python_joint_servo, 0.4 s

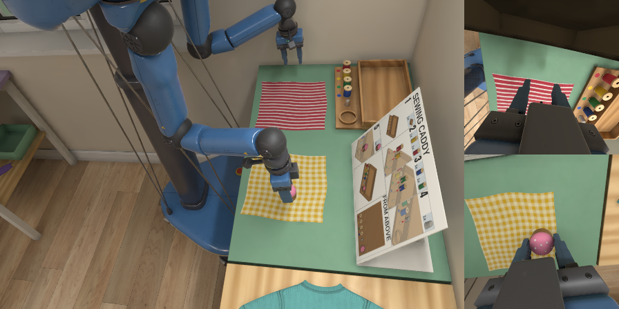R joints 19 -12 125 2 -105 -22, 366 -304 103, 14 -1 -99, 7 -100 2, 47. L joints 17 -14 125 2 -105 74, 348 289 91, 10 0 -99, 99 1 10, 45. Torso joints 693. Base. Camera 432 -854 1026, -21 58 -79, 98 15 -15
right.servo_j([0.332, -0.205, 2.177, 0.043, -1.834, -0.392])
right.gripper.move(0.047)
left.servo_j([0.291, -0.250, 2.179, 0.029, -1.831, 1.295])
left.gripper.move(0.045)
torso.move(0.693)
base.move(0.000, 0.000, 0.000)

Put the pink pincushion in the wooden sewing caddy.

right.servo_j([-0.036, -0.112, 2.095, -0.036, -1.838, 0.173])
right.gripper.move(0.041)
